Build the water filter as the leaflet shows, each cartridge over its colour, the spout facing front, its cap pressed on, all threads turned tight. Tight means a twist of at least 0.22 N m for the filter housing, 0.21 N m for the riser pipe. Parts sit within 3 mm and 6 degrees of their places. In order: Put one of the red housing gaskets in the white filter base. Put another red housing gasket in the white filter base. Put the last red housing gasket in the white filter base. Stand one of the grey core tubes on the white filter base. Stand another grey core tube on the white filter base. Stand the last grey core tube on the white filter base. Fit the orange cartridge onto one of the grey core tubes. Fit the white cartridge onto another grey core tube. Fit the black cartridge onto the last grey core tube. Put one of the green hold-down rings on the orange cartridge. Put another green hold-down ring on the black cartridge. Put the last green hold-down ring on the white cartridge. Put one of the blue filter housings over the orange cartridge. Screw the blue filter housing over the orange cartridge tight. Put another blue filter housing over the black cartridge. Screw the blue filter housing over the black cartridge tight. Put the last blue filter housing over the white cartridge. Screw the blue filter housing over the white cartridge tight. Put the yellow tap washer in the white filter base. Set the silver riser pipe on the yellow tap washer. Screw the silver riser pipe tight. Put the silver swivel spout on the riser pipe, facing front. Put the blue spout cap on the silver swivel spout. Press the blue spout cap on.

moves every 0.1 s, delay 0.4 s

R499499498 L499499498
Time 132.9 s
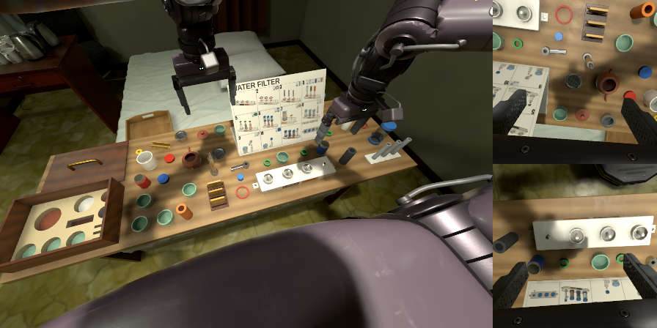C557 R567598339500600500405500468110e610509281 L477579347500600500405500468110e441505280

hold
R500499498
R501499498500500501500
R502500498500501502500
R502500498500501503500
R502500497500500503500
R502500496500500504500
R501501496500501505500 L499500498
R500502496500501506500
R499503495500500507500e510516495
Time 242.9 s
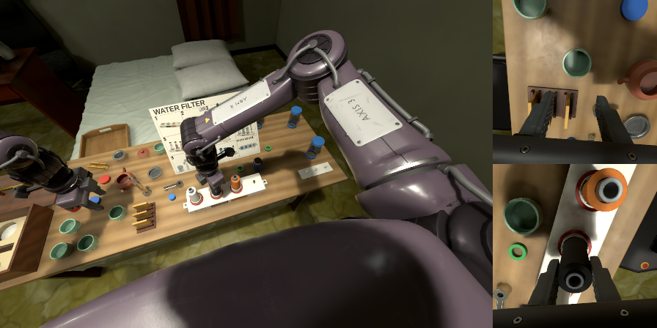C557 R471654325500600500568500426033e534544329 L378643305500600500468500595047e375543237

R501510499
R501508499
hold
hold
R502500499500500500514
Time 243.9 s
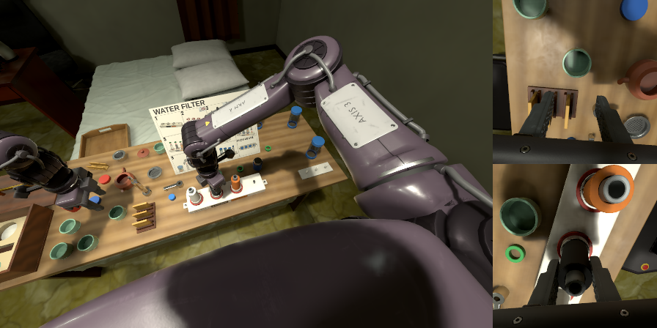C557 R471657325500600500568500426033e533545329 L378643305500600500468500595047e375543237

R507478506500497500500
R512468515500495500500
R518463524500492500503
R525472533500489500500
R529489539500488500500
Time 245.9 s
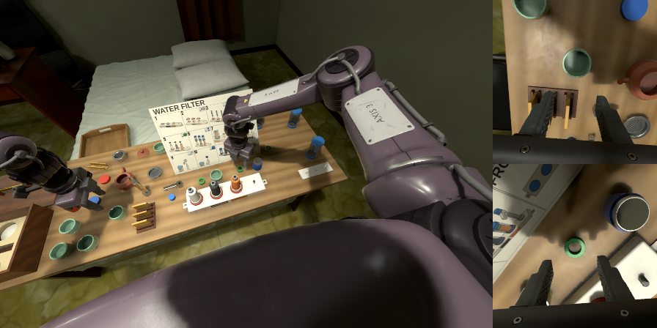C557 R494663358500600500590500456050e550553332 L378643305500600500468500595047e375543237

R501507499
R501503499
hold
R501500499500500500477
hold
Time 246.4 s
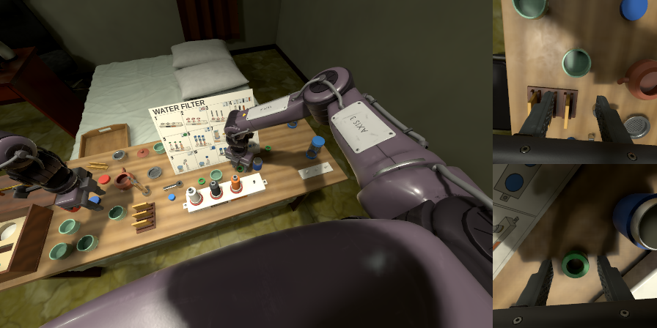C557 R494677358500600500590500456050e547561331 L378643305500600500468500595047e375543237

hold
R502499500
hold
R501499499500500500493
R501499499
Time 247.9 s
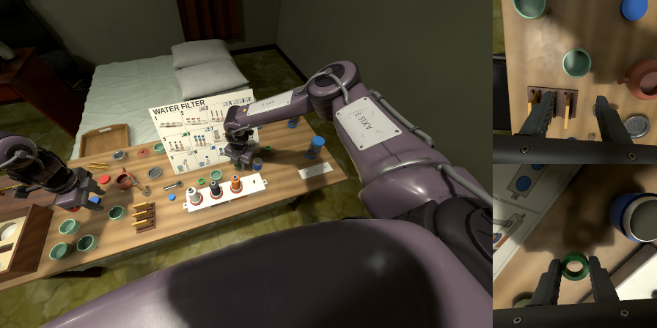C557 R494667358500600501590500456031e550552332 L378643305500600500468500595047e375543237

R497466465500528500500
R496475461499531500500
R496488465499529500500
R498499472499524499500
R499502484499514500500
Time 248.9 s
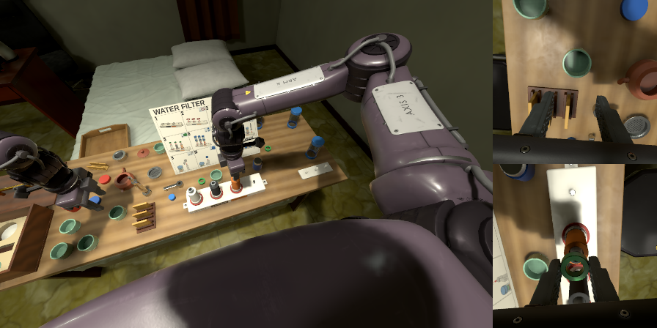C557 R491641331500600500532500405031e560545332 L378644305500600500468500595047e375543237

R504505499495500515500
R505507500494500518500
R504507500494500519500
R502505500494500519500
R500503500495500518500
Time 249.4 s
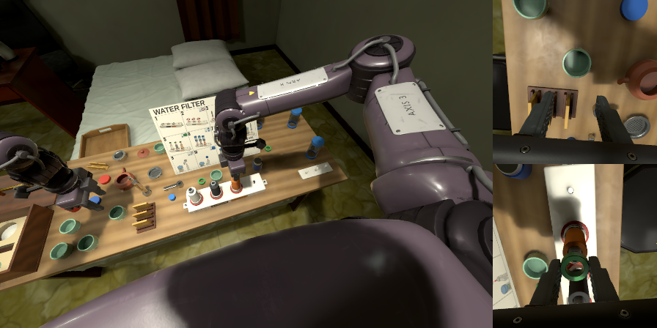C557 R491643331493600497532500405031e569547331 L378644305500600500468500595047e376544237

R497501498496500513500
R495500497498500507500
R497501498501500499500
R499502499503500491500
R500503499504500486500e470489513
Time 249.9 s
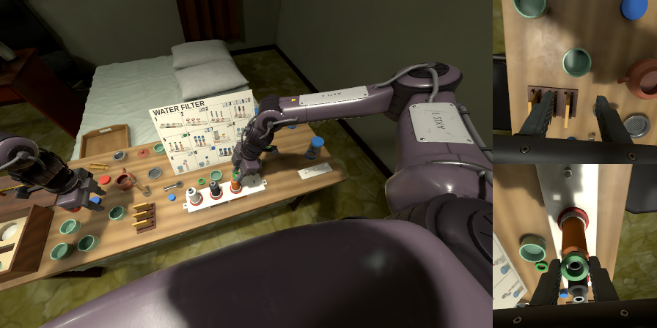C557 R492646331460591487532500405031e588555324 L378644305500600500468500595047e375544237

R501503499505500484500
R502503500506500483500
R503504500506500482500
R502506500506500483500
R501506499505500486500
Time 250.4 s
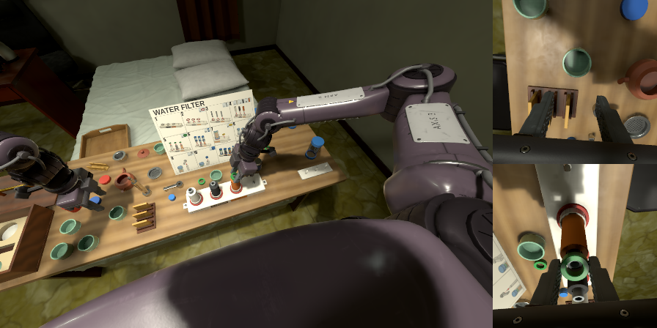C557 R490646331471595490532500405031e577552329 L378643305500600500468500595047e375543237

R501504499503500492500
hold
hold
hold
hold
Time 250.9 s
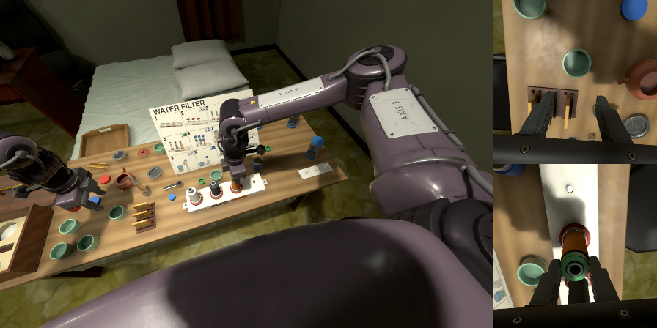C557 R491649331499600500532500405031e558549332 L378643305500600500468500595047e375543237

hold
R501501499
R501502499
hold
hold
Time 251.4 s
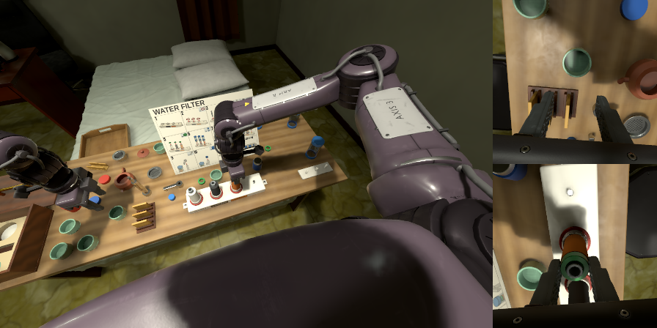C557 R491649331500600500532500405031e558549332 L378643305500600500468500595047e375543237

R501502499500500500513
hold
hold
hold
hold
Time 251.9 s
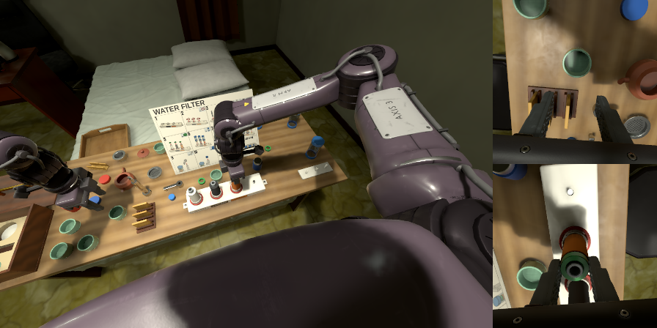C557 R491649331500600500532500405031e558550332 L378643305500600500468500595047e375543237

hold
hold
hold
R501497499
R502489499
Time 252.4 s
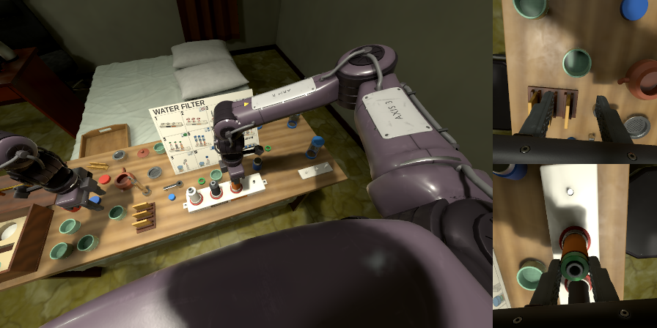C557 R491649331500600500532500405033e558550332 L378643305500600500468500595047e375543237

R503482502
R510481512500499500500
R518483524500498500506e516488498
R525491535500498500500e518490497
R529500540500497500500e517495497
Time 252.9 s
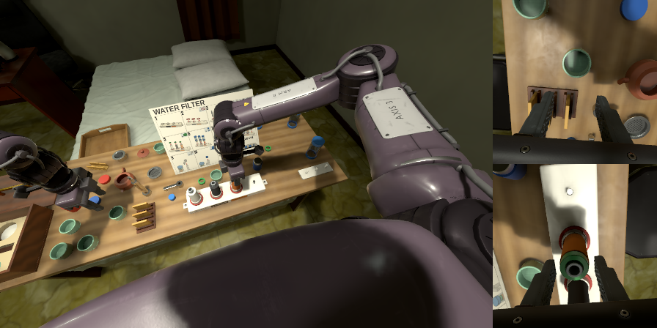C557 R491647331500600500532500405044e559548332 L378643305500600500468500595047e375543237

R530506542500497500500e514502498
R529507542500497500500e511501498
R529509541500498500500
R529508542501498500500
R529509541501497500500
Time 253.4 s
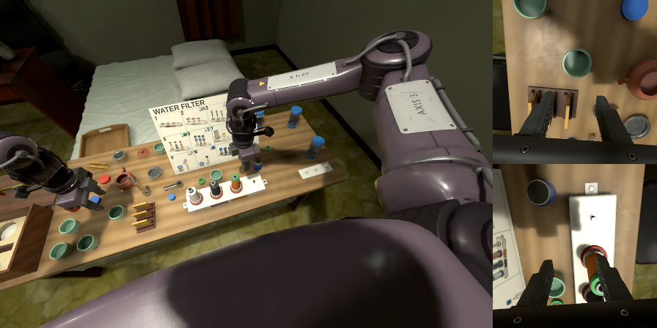C557 R501642346500600500535500406050e567544331 L378643305500600500468500595047e375543237

R529510541500497500500
R529510541500497500500
R528510539501497500500
R523511532501498500500
R516510523
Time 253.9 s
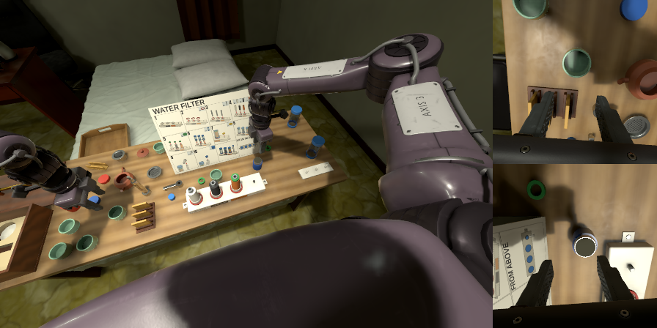C557 R517647371500600500541500409050e570546330 L378643305500600500468500595047e375543237

R509506511
hold
hold
hold
hold
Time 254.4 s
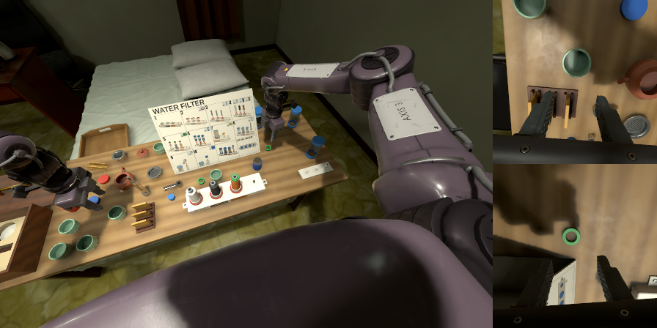C557 R529653389500600500544500410050e565551331 L378643305500600500468500595047e375543236

hold
R501519499e488511501
R500538499
R500545499500499500500
R501542499
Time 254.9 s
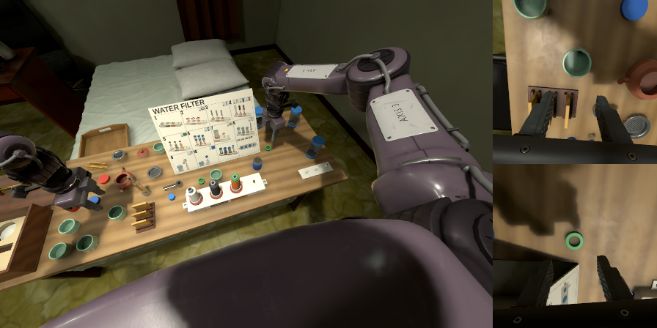C557 R529653389500600500544500410050e565551331 L378643305500600500468500595047e375543237

R501531499
R501518498
R501509498
R501507498
hold
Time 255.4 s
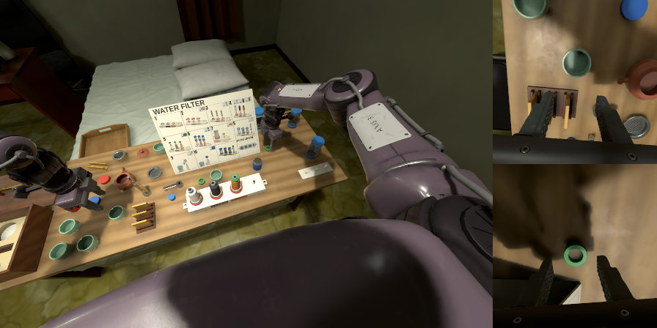C557 R529673389500600500545499410050e557565331 L378643305500600500468500595047e375543236

R501500499
hold
R501499498500500500477
hold
hold
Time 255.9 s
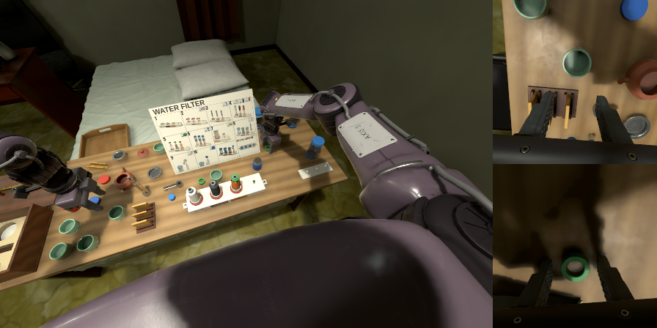C557 R529678390500600500545500410050e555567330 L378643305500600500468500595047e375543237

hold
hold
hold
hold
R501499498500500500495
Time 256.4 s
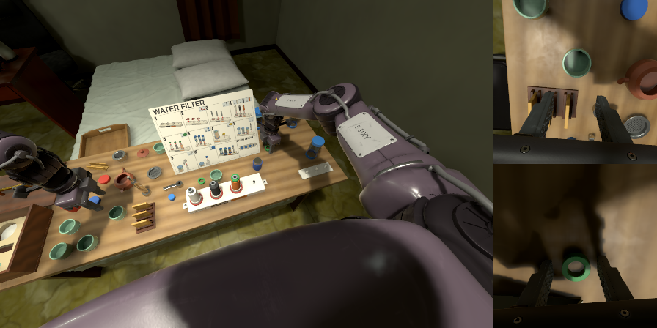C557 R529678390500600500545500410038e555567330 L378643305500600500468500595047e375543237

hold
hold
hold
R502499498
hold
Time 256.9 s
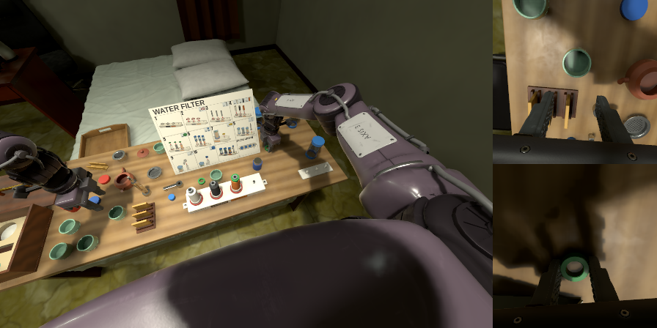C557 R529678390500600500545500410030e555567330 L378643305500600500468500595047e375543237

R502498498
hold
hold
hold
R501489498
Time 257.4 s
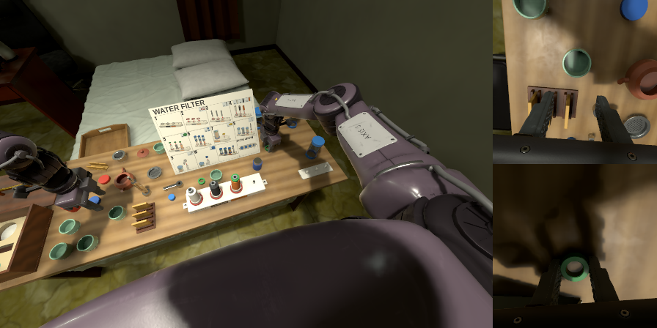C557 R529678389500600500545500410030e555567330 L378643305500600500468500595047e375543237

R501478498
R502468499
R500462496
R493459489500501501500
R485460480
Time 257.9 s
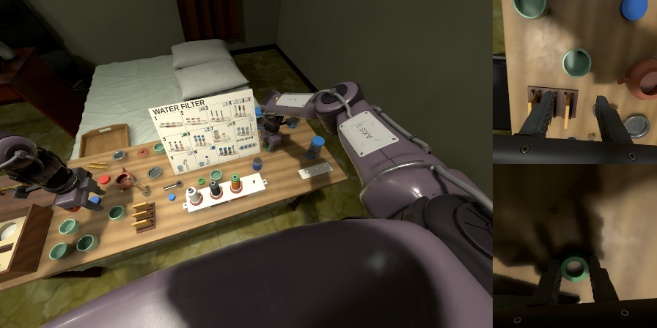C557 R529675389500600500545500410030e558564331 L378643305500600500468500595047e375543236

R478465473500502500500
R473471469
R471477466499502500500
R469481464499502500500
R468484463499502500500
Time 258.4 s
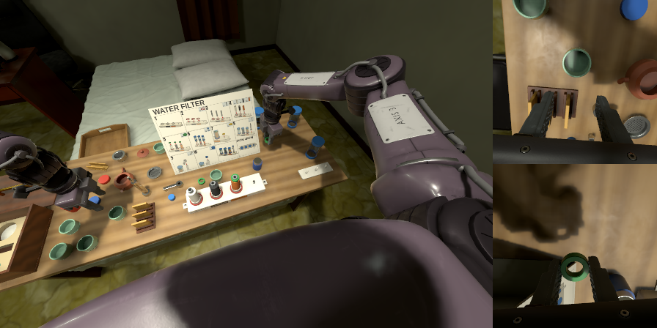C557 R524654384500600501543501410030e568550331 L378643305500600500468500595047e375543237

R468485463500502500500
R468486463500502500500e483491502
R468487462499502500500e478488502
R468488462499502500500e478493502
R467490462500502500500e475491501
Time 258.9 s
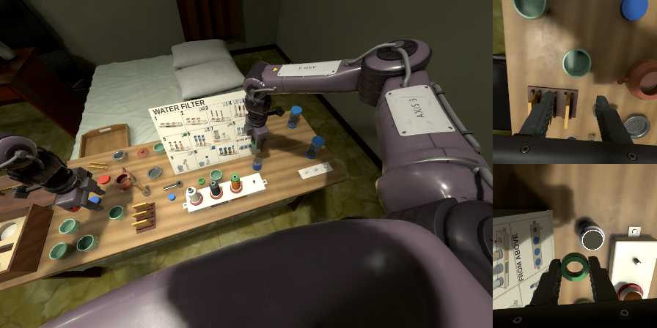C557 R507643365500600500540500408030e567546331 L378643305500600500468500595047e375543237

R468495462500502500500e471490500
R468499462500502500500e468495499
R467503462500502501500
R468507463499502501500
R475508470499502500500
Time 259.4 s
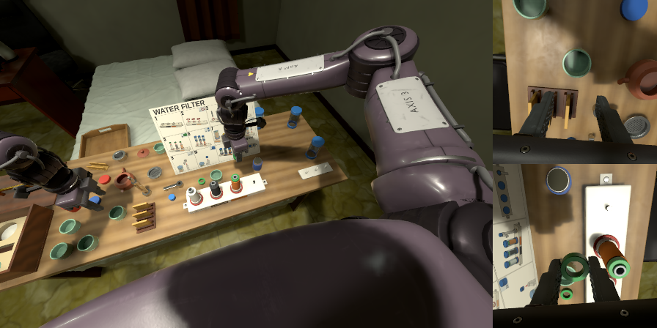C557 R489637344500600500536500407030e555540331 L378643305500600500468500595047e375543237

R482507479
R492504488500501501500
R499501496
hold
hold
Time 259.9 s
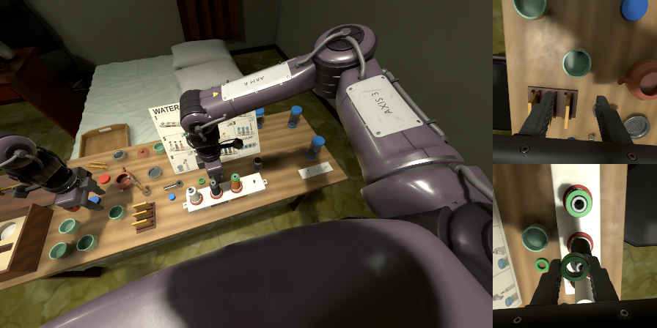C557 R473640326501600500533500405030e540543330 L378643305500600500468500595047e375543237

hold
hold
hold
R501499500
hold
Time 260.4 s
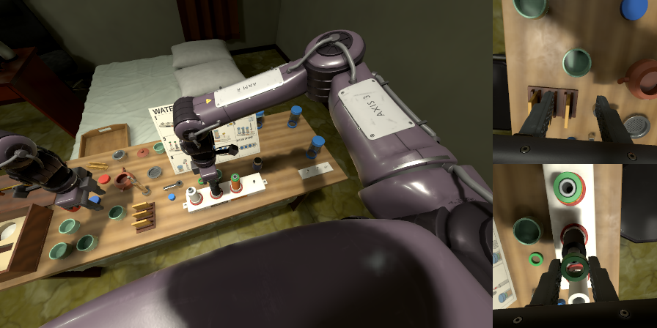C557 R471641324500600500532500405030e540544330 L378643305500600500468500595047e375543237

hold
hold
R502503500498500508500
R504506500495500515500
R505507501494500518500
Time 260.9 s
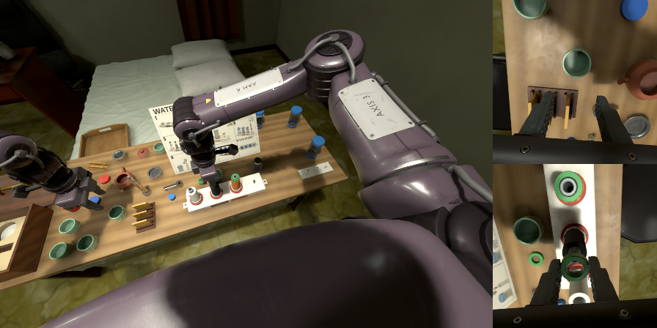C557 R471641324500600500532500405030e540544330 L378643305500600500468500595047e375543237

R504506500494500519500e546514501
R502505499494500519500
R500503499494500518500
R497502498496500513500
R496500498498500507500
